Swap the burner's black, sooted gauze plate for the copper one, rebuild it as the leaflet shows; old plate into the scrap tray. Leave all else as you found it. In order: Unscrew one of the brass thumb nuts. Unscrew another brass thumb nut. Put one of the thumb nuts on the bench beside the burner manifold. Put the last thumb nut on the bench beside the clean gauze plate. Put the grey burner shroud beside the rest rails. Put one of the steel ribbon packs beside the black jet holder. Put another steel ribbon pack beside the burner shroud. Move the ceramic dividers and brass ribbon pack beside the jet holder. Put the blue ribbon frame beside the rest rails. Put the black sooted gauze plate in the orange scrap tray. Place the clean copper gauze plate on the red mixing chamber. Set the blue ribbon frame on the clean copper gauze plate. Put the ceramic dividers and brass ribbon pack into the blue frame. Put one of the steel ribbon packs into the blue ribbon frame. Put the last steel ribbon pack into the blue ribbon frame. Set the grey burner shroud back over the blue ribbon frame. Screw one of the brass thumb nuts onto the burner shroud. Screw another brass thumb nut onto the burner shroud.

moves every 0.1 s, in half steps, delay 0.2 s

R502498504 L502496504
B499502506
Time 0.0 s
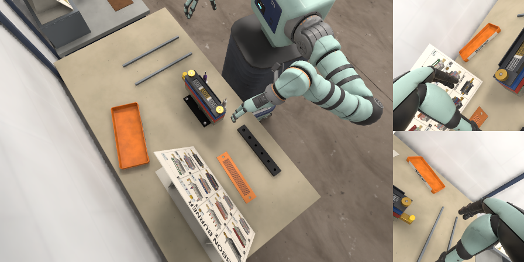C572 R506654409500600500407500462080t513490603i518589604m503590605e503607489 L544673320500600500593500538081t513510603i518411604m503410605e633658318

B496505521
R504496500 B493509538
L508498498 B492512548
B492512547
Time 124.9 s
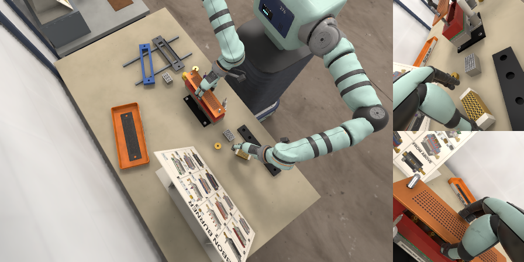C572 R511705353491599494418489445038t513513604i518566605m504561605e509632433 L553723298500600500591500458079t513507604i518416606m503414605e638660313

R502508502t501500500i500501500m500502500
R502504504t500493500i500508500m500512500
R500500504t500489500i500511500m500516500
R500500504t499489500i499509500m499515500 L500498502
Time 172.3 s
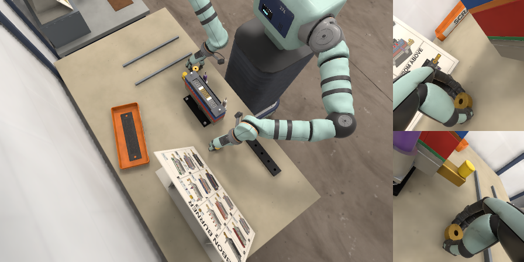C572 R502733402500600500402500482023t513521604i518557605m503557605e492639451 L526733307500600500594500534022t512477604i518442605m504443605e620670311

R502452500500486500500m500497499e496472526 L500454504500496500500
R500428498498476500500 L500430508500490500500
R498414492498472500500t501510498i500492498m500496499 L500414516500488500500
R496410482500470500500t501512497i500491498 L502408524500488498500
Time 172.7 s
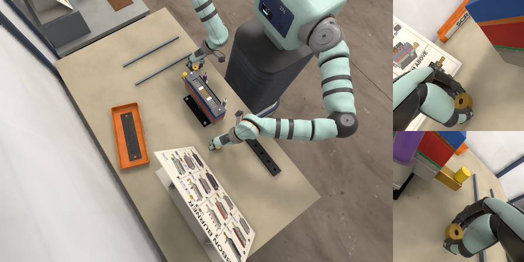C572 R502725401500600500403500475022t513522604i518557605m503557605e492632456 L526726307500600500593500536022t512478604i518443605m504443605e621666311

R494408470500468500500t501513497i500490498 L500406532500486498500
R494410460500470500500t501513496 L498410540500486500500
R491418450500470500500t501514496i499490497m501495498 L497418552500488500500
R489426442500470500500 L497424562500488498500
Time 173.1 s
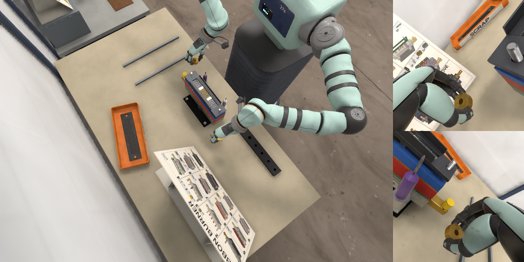C572 R501706396500600500412500453022t513522604i518557605m503557605e494621464 L526706313500600500589500546022t512478604i518443605m504443605e620657311

R489436432500470500500 L495434572500488498500
R489452428498470500500 L495450576500488500500
R491484440498470500500 L497482564500486500500
R492510458498472500500 L499508548500488500500
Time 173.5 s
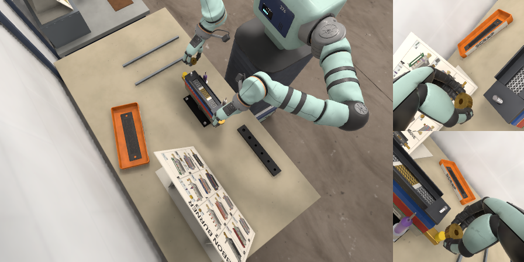C572 R498691382500600501424501434021t513523604i518556605m504557605e497618463 L525692326500600500584500554022t512478604i518443605m504443605e613651311

R496512480498482500500 L500510526500494500500
L500500510
hold
hold
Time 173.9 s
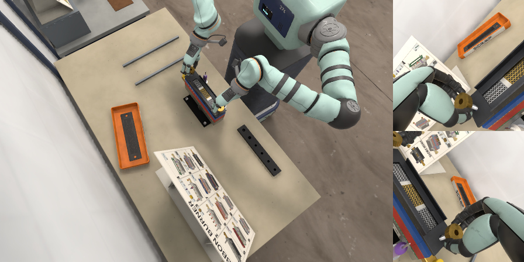C572 R497692373500600500436501423021t513522604i518556605m504557605e495622460 L524693334499600500580501560022t512478604i518443605m504443605e609651312

hold
R500498502
L498498502
hold
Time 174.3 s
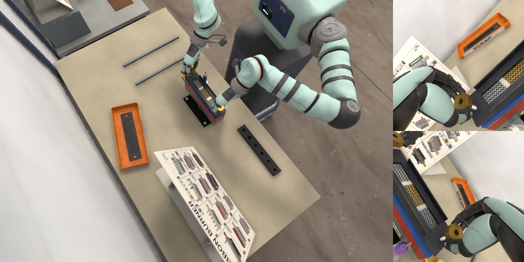C572 R497692374500600500436500423021t513522604i518556605m504557605e495622460 L525692334499600500580500560022t512478604i518443605m504443605e609651312

hold
L502496504
Lt502488497
hold
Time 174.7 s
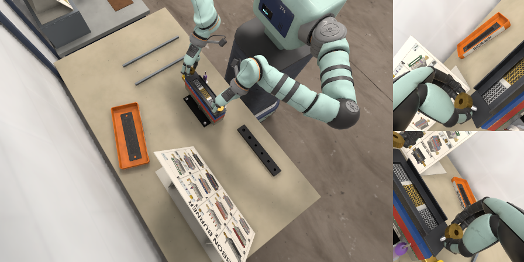C572 R497692373500600500436500423021t513522604i518556605m504557605e495622460 L524693334500600500580500560022t512478604i518443605m504443605e609651312

R502500504 L502500504
R502506504 L502504504
R502506504 L502504504
R502504504 L502502504
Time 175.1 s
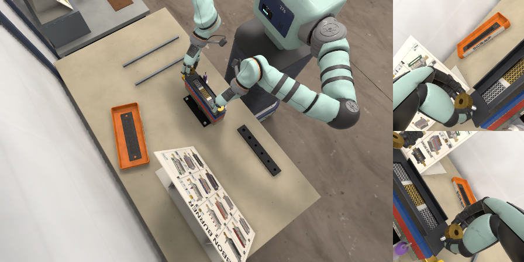C572 R497693374500600500436500423021t513522604i518556605m504557605e495622460 L524693334500600500580500560022t513478604i518443605m504443605e609651312

L502500504
R500498504 L500498504
L500498502
R500498500
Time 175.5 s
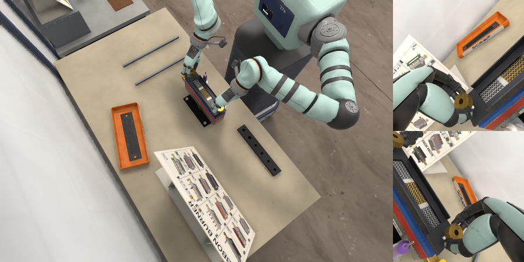C572 R497694374500600500436500423021t513522604i518556605m504557605e495623460 L525694335500600500580500560022t513478604i518443605m504443605e609652312

R502498500 L502498500
L504498502
R502496504
R502498506 L500496506
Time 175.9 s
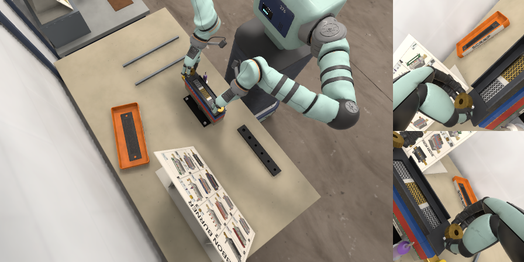C572 R497695373500600500436500423021t513522604i518556605m504556605e495623459 L525695334500600500580500560022t513478604i518443605m504443605e610652312

hold
L500498502
R500498502
R500500502 L500500502
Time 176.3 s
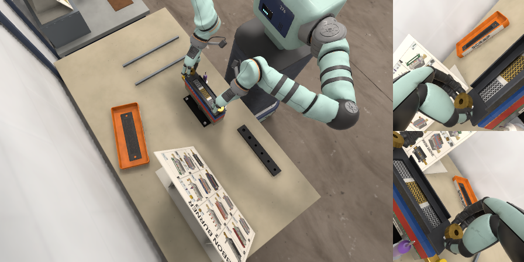C572 R497695374500600500436500423021t513522604i518556605m504556605e495623460 L525695334500600500580500560022t513478604i518443605m504443605e609652312

hold
L502498504
hold
hold
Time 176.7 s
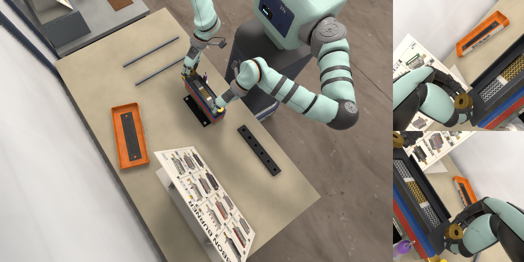C572 R497695374500600500436500423021t513522604i518556605m504556605e495623460 L525695334500600500580500560022t513478604i518443605m504443605e609652312

hold
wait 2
L502494504
hold
hold
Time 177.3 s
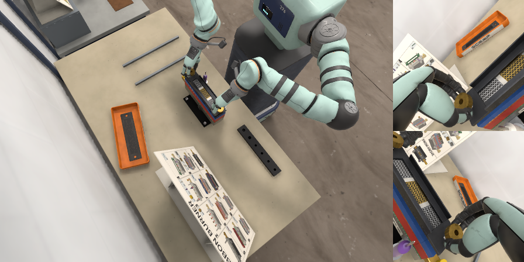C572 R497695374500600500436500423021t513522604i518556605m504556605e495623460 L525695334500600500580500560022t513478604i518443605m504443605e609652312

hold
R502500504t503523492i499484495m500492498 L502500504t503478493i499516494m500507497
R502504504500502500500t504534485i499477491m500488496 L500504504500502500500t505467485i498524490m500511495
R500506502500514500500t504534484i499477490 L500504502500514498500t505466484i498525489m500512495
R500504502498526500500t503526490i497483494m501491497 L500502502500526498500t503473489i500519493m501509497
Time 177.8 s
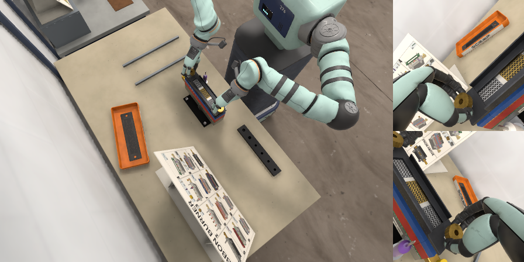C572 R497696374500600500436500423020t513523604i520555605m503556605e495624459 L525696335500600500581500559021t513477604i516444605m503444604e609652312

R500500500498520500500t502509498i494495499m501497499 L500500502500520500500t500490497i502508498m501502499
R496498498500508500500t502499500i495505501m500501500 L496500500t499501500i499498500m501499500
R490500498t502498500i499504501m500501500 L492498498t499502500i500498500m500498500
R488500496t502499500i499505500m500502500 L488498496t499501500i500497500m500497500
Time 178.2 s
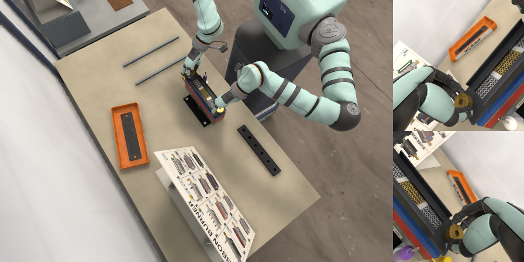C572 R497697373500600500426500432021t511521605i520554605m503556605e496623456 L525697334500600500588500548022t514479604i518444605m503444604e611654311

R486500492t501500499i499504500m500503500 L486500492t499500499i500496500m500497500
R486500488502500500500t501499499i499506500m500506500 L486500488500500498500t500502499i500494500m500494500
R486504480508500492500t500495499i499511500m500511500 L484502480504500490500t500506500i500489501m500489501
R484506472514500484500t501496499i499511500m500511500 L480506472510500482500t499504500m500490501
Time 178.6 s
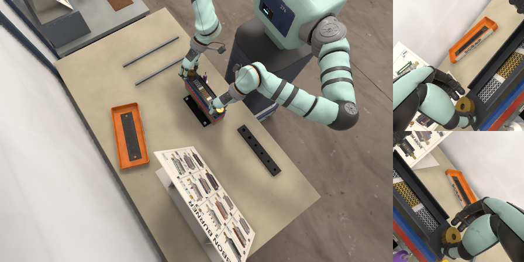C572 R495697372501600500426501432036t512511605i519560605m503560605e496625455 L522697333501600500588499548037t514489604i518439605m503440604e610655311

R484508468518500480500 L478508472512500478500t497500500
R482506470516500482500t501504500 L476506474512500478500i500497500
R474504478510500488500t498507500 L470504484508500486500t497490500
R468502492t496507500 L468500498t502488500m500499500
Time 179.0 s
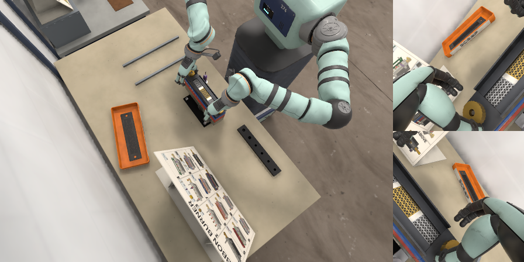C572 R494698366513598513427518434055t517502604i518570605m503570605e498630448 L520698328516598509586482547058t510501604i518430606m503430605e603655312

R470498510t495508500 L472496516t505489500
R478494522t493506500 L482492528t506492500
R488494530t493503500 L496492532t504497500
R498496528t498500500 L506494528t501502501
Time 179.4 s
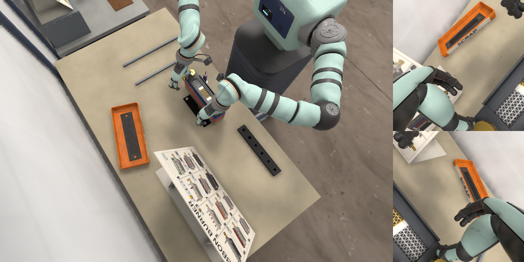C572 R487699366516598514428521434048t513510604i518570605m503571605e496631448 L513699329519598510586479547047t512489604i518429606m503430605e597655314

R508498524t501498500 L514498522t500504501
R514498520t502497500 L518500516
R522498514 L524500508t499507500
R528496508t502496500 L528498500t498507500
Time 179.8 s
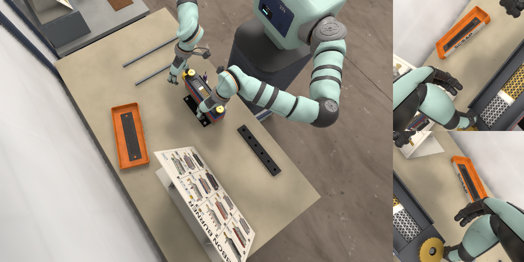C572 R488699371515598514428521434047t511511604i518570605m503571605e495630453 L515699334518598510586479547046t515487605i518429606m503429605e598654314

R528496496 L528496490t496507500
R528496484t505495501 L522496478t494506500
R520496476t508497501 L512498472t492504499
R508496470t510501501 L500498468t490500499
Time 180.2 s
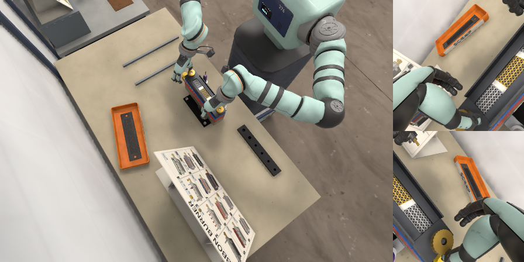C572 R492699371516598514428521434053t506505604i518570605m503571605e496629452 L519699333518598510586479547054t519495605i518429606m503429605e602654313

R494498468t510506501 L488498470t490495499
R482500474t507510501 L476500478t491491500
R472502486t502512501 L468500492t497489500
R468500502t499510500 L468498510t502490500
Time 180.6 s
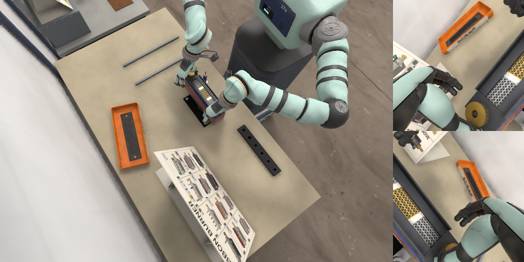C572 R493699365515598514428521434056t519502604i518570605m503571605e498631447 L519699327518598510586479547057t506499604i518429606m503429605e602655313

R476496516t497506500 L480494524t504493500
R488492524t495501500 L494492530t505498501
R498494526t495498500 L506494528t505501501
R504496526t496496500 L512498524t505504501
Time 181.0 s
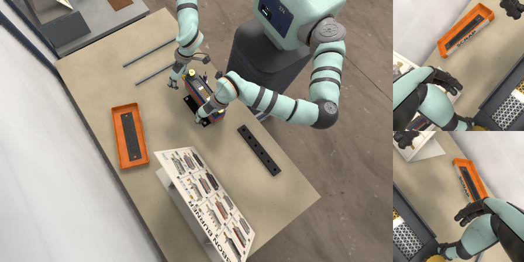C572 R487699367516598514428521434046t516512605i518570605m503571605e496631449 L513699330519598510586479547046t508488604i518429606m503429605e597655314

R514498524t498494500 L518500518t504507500
R520498520t499493500 L526498512t502508500
R528498512t500492499 L528496502t499509500
R530496500t502492499 L528496492t497508500
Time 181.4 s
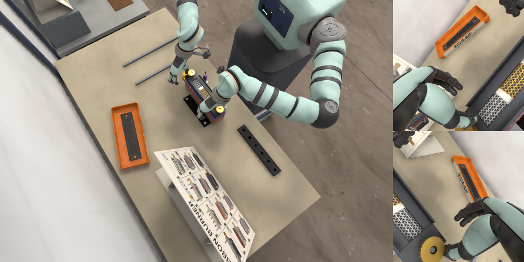C572 R488699371516598514428521434046t511512605i518570605m503571605e495629453 L516699334518598510586479547046t516488604i518429606m503429605e599654313

R528496488 L522496480t496507500
R522496478t506496500 L512498472t493505500
R510496472500500500500t507500501 L500498470t492501500
R496498470t508503501 L488498472t491496500
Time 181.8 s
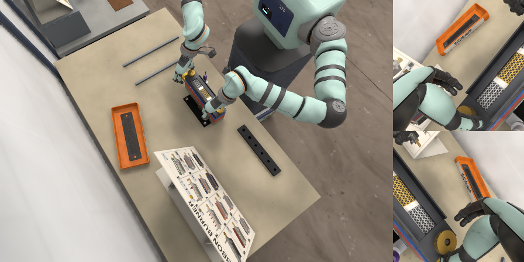C572 R493699371515598514428521434056t507502603i518570605m503571605e496629451 L520699332518598510586479547058t518500604i518429606m503429605e603654313

R484498472t507507501 L478500480t493491500
R474498482t502509500 L470500490t496487500
R470500496t499511500 L468498506t502486500
R470498512t496510500 L474496520t505488500
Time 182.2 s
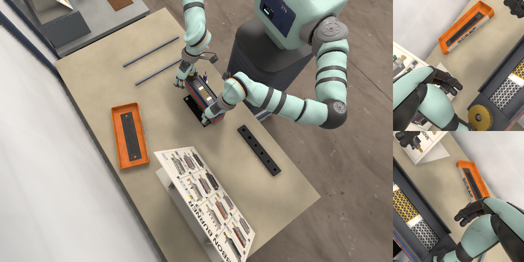C572 R492699365515598514428521434056t519502604i518570605m503571605e498631447 L517699327518598510586479547057t505499603i518429606m503429605e601655313

R478496524t494506500 L488494530t507492500
R492494528t495502500 L500494532t506496501
R504494528t497499500 L512494526t503502501
R512496524t498496500 L520496518t501505501
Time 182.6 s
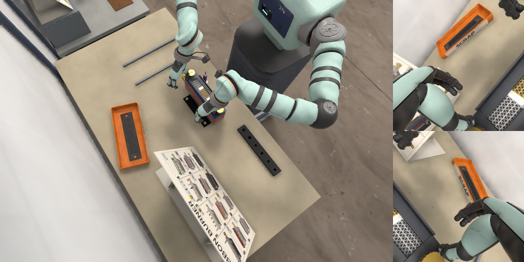C572 R486699368516598514428521434046t514512604i518570605m503571605e496631450 L513699331518598510586479547045t511487604i518429606m503429605e597655314

R518498518 L524498510
R524498512t500494500 L526500502t499508500
R528498502t501493501 L526498492t497508500
R530496492t503493501 L524496482t495508500
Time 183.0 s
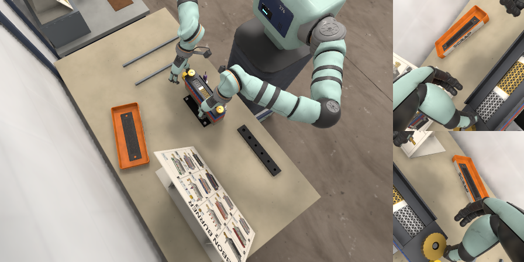C572 R489699372516598514428521434046t510512604i518570605m503571605e495629453 L517699334518598510586479547046t516488605i518429606m503429605e600654313

R524496480t505495501 L516498474t492506500
R514496472t507498500 L504498468t490503499
R502498468t509503500 L490498470t490497499
R488498470t509508501 L480500476t491492500
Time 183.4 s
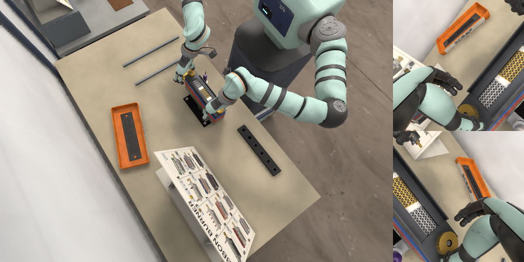C572 R494699370515598514428521433059t508499604i518570605m503571605e496629450 L520699331518598510586479547060t516502604i518429606m503429605e603654313

R476500480t505511500 L470500488t496489500
R470500494t500511500 L468498504t501490500
R470498508t497509500 L474496520t504492500
R478494520t495505500 L486494528t506495500
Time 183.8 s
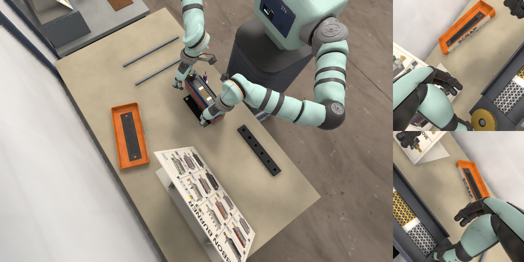C572 R490700364516598514428521434051t520507604i518570605m503571605e497632447 L515700327519598510586479547051t505493604i518429606m503429605e599655313

R492494526t495502500 L500494530t506498501
R502496526t497498500 L512494526t504502501
R508498524t497495500 L518496518t502503501
R514498522t499494500 L522498514t501507501
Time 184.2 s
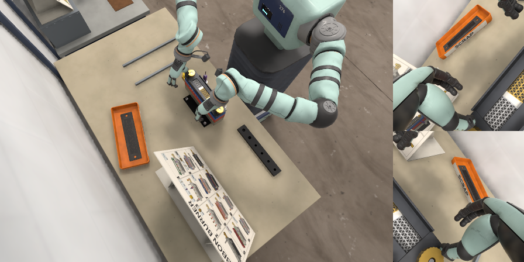C572 R487699369515598514428521434045t514513604i518570605m503571605e495631451 L514699332518598510586479547044t512486604i518429606m503429605e597655314

R524498516t499493500 L528500506t500508500
R528496508t501492500 L530498496t498509500
R522494502t502492500 L524496484t496508500
Rt504494501 L516498476t493506499
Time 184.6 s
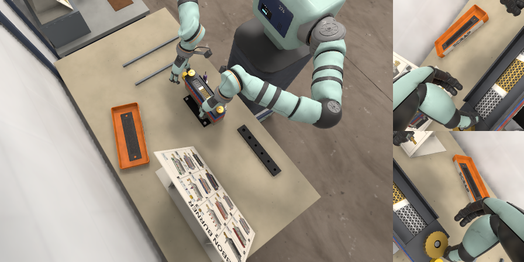C572 R490700372516598514428521434048t509510604i518570605m503571605e495629453 L518699334518598510586479547048t518490605i518429606m503429605e601654313

Rt505497501 L510498478t492503499
Lt491498499
Rt504502500 Lt493495500
Rt504504500 Lt495493500
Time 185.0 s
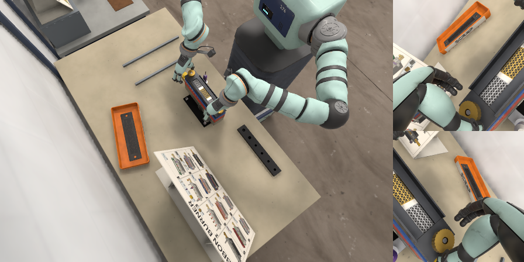C572 R491699372515598514428521434056t511502604i518570605m503571605e495629453 L521700330518598510586479547058t513499604i518429606m503429605e604654312

R500498502t505506500 Lt497492500
Rt504507500 Lt499491500
Rt504507500 Lt500490500
Rt504507500 Lt502489500
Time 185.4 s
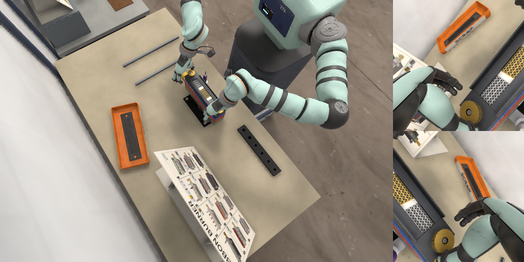C572 R491699372516598514428521433054t512503604i518570605m503571605e495629453 L521700331518598510586479547056t509498604i518429606m503429605e604654312

Rt504508500 Lt502489500
Rt504509501 Lt503488500
R500498496 L496498498t504488500
R508498490t504510500 L490498490t504487501
R514498484 L484498482t505486500
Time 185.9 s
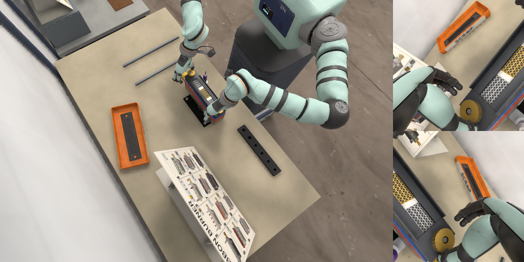C572 R491699372515598514428521433053t512504604i518570605m503571605e495629453 L521700330518598510586479547055t509496604i518429606m503429605e604654312

R510498476t507511500 L476498482t506484500
R500498470 L470498492t508483500
R486498474t505515500 L468498506t510486500
R478498484t500514500 L472498518t509493500
